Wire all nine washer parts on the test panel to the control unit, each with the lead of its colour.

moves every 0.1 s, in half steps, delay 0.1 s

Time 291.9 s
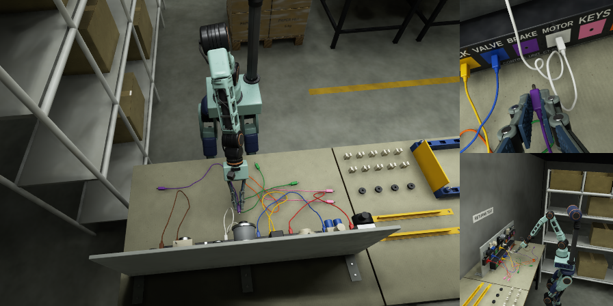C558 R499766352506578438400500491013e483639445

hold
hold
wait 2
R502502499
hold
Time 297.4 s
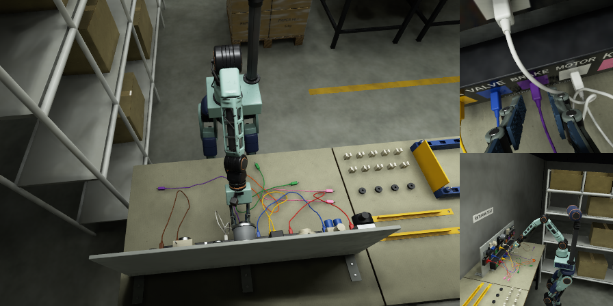C558 R501767332505580441400500491034e493649431

R491410576502498499500
R487418574502494499500
R469436566501490502500e480458585
R453456560500490500500e470470570
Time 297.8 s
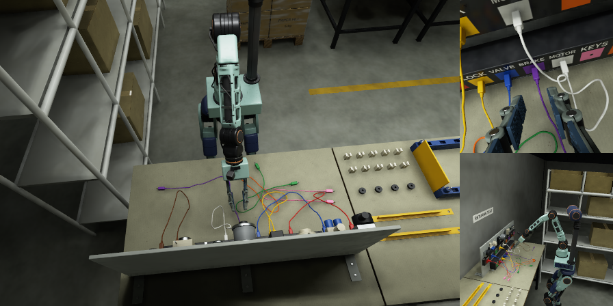C558 R499749348508580441401500488034e492635452

R432478550500492500500e459482554
R412496544500494500500e454490535
R395510541497504499500e456494524
R387518539497514499500e462498518
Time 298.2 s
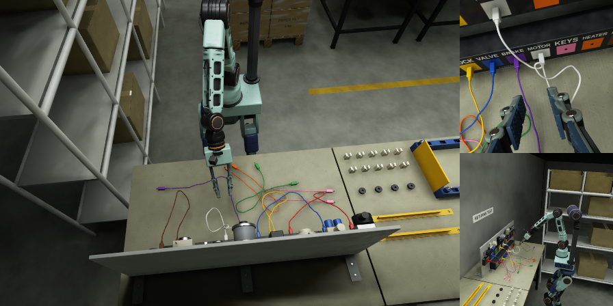C558 R482745359510580441401500483034e484630465

R387520537498526501500
R398518532498536501500
R427512524498536501500
R452510518500530500500
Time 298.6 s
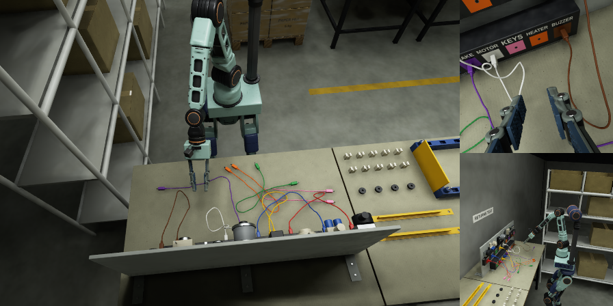C558 R459748367497579438400500505034e477630468

R466510513500526500500e517500493
R469508511498524501500e533500485
R472504509498524501500e541500485
R469504508500524500500
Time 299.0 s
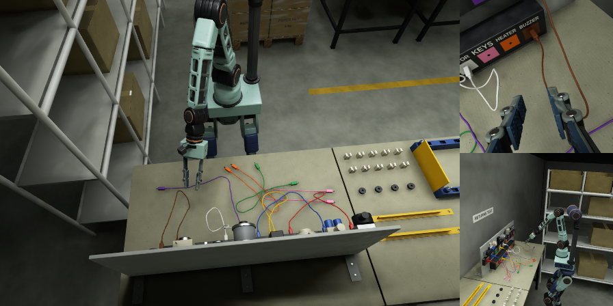C558 R452750370486578439403500523034e480630468

R469504508500524500500
R469502508499524503500
R471504510499526503500
R463506513500534500500
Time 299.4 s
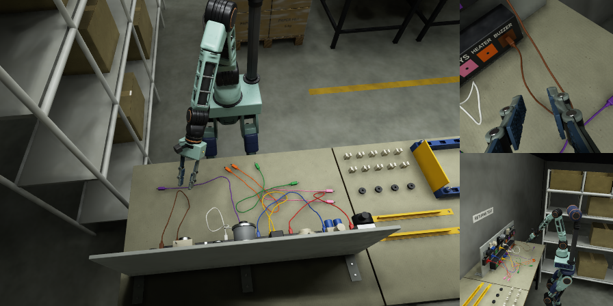C558 R446751372475578443408500540034e488630464

R458508513500538500500
R456510513499540503500
R446514517499550503500
R437520520498562501500
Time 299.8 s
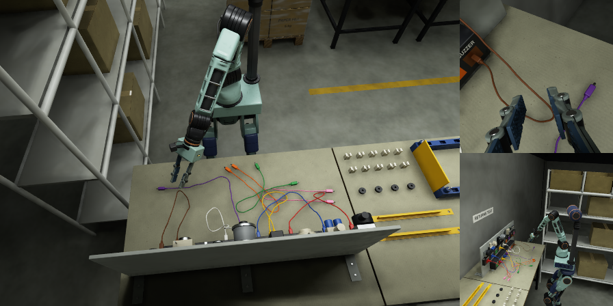C558 R437753375459578452424500565034e501634457

R435528524498568501500e554552426
R436536523501568502500e526554423
R442548522501566502500e505558417
R456562517499562503500e490560420
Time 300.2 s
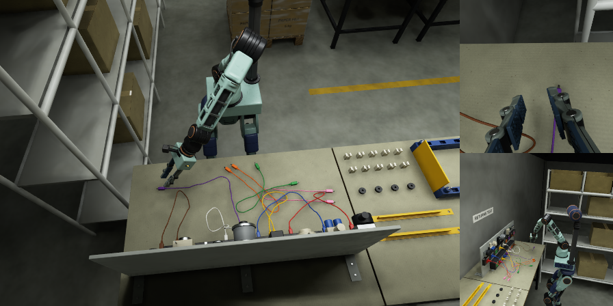C558 R422760380440577478466500594034e511644441

R476566511499544503500e483554435
R492558506500524500500e485540455
R499534503499510498500e492520477
Re497504495
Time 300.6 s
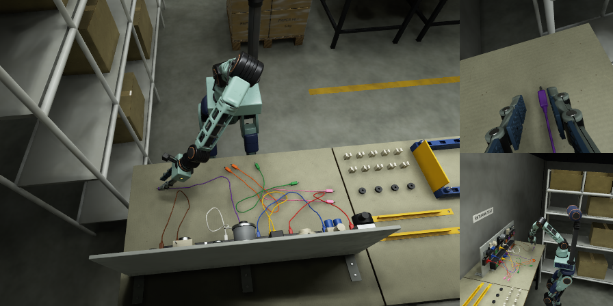C558 R418773382436577497494499600034e508656427

hold
R500500500500500500500
hold
R498502501
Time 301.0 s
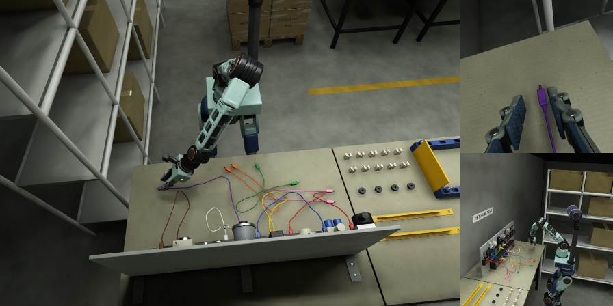C558 R418773382436577497494500600034e508656426

R488516503500502500500e488508489
R479532504e478516478
R479540504500502500500e477522477
R485538503e481522479
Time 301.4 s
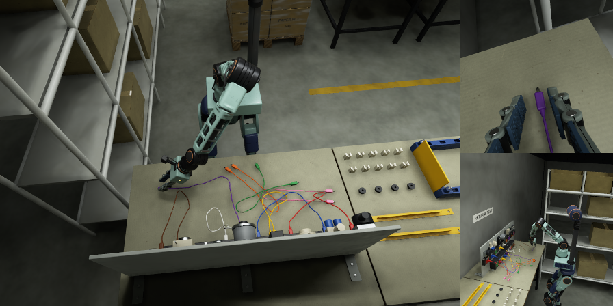C558 R415778383436576498496500600034e506658423

R494536502e487520480
R497532502e489518483
R500518500e494510492
Re499504498
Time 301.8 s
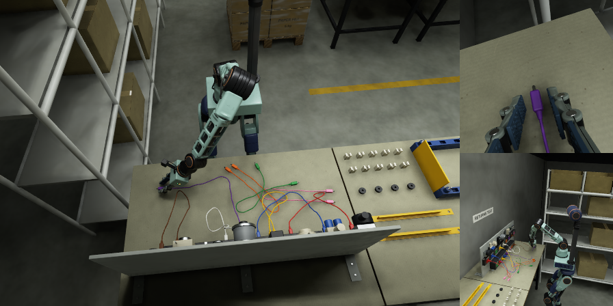C558 R413785383435576498496500600034e502663419

hold
R500500500500502500466
hold
hold
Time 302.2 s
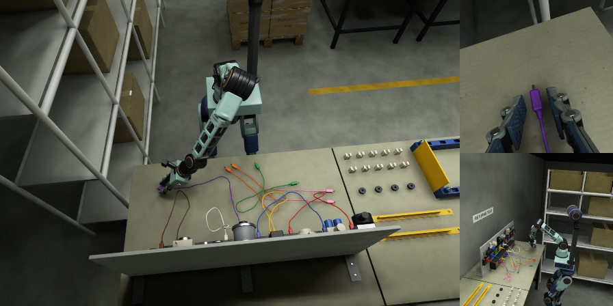C558 R413785383435576498497500600028e502663419

hold
hold
hold
hold
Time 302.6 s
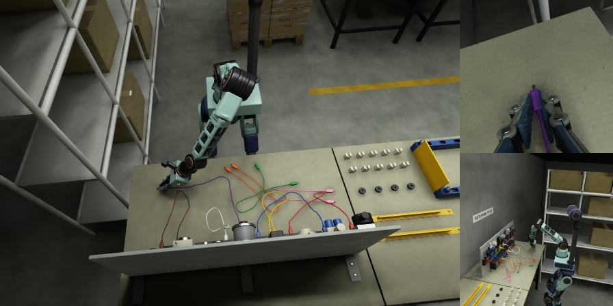C558 R413785383435576498497500600013e502663419

hold
R500470500500496500500
R500438500500488500500
R499418498500468500500
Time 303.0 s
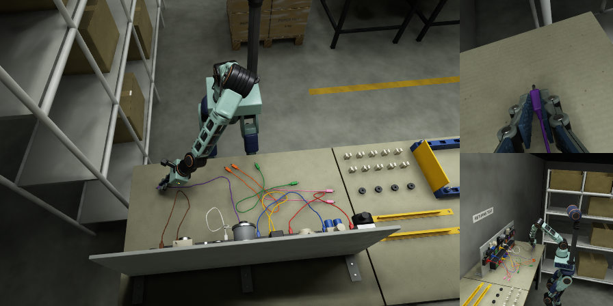C558 R413781383436576496494500600013e502661420

R501410494500446500500e513428573
R509414489500436500500
R514422486500434500500
R521432477500438500500e486450572
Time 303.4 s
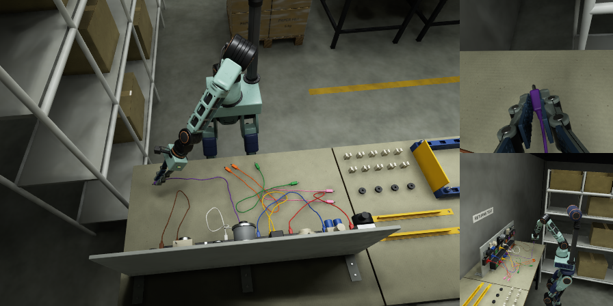C558 R415762381443577471455500589013e503646436

R528438470500440500500e459450575
R535446462501442502500e444454571
R542454455500442500500e450468555
R548466446500442500500e469486525
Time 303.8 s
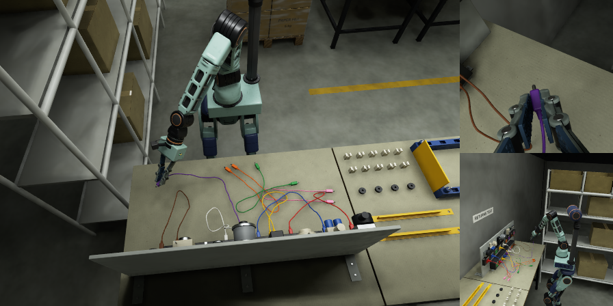C558 R421749374461577449420500560013e496635452

R558476440500440500500e484500501
R566484430500442500500
R572490424500448500500
R577494413500454500500
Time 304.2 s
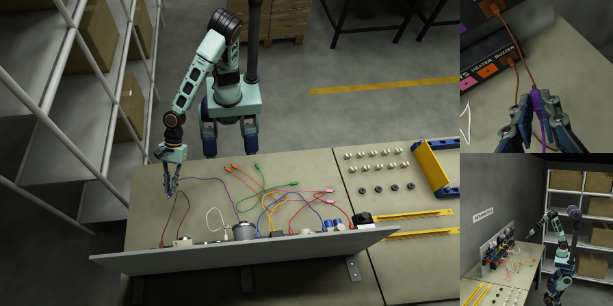C558 R435744360487577438402500520013e492634453

R579496406500460500500
R572498402500472500500
R559498405499482498500
R539498418e518534452
